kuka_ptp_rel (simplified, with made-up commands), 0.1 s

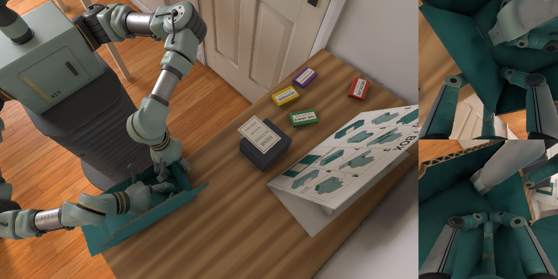R joints 77 25 -75 86 -102 61 -163, 590 50 19, 18 73 -65, 89 16 42, 5, tips 0 -10 145, 10 6 146, -9 6 147. L joints 111 25 -113 99 -110 86 -54, 544 119 22, 21 5 -98, -16 -98 -8, 32, tips 0 32 147, 17 -10 147, -18 -10 146. Torso joints 203. Base. Camera 854 57 804, -37 23 -90, 65 76 -7

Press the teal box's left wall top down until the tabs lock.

R: GRIP(26.0)
L: GRIP(25.9)
L: SET_index({index_x -1.4, index_y 0.8, index_z 0.1})
